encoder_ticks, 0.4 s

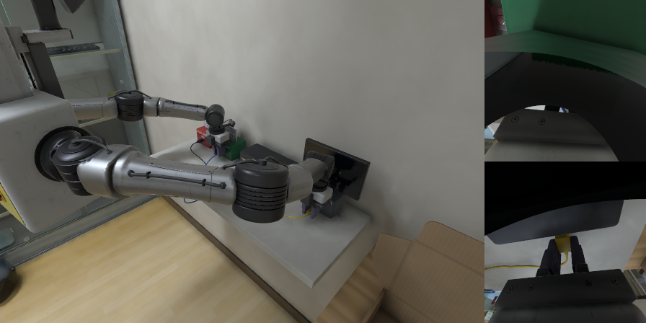R joints 97 74 -117 78 -83 70 -165, 483 -601 40, 1 0 -100, -21 -98 0, 20. L joints 82 -12 -98 43 87 -78 44, 613 -127 40, 6 -1 -100, -21 -98 0, 15. Torso joints 360. Base. Camera -177 -784 637, 70 48 -53, 56 -83 0
3148,2885,715,2938,1098,2843,175,20,2985,1907,938,2535,3034,1160,2550,15,360,0,0,2048

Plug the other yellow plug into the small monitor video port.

3145,2879,716,2930,1101,2841,173,0,2986,1911,938,2544,3032,1161,2555,26,360,0,0,2048
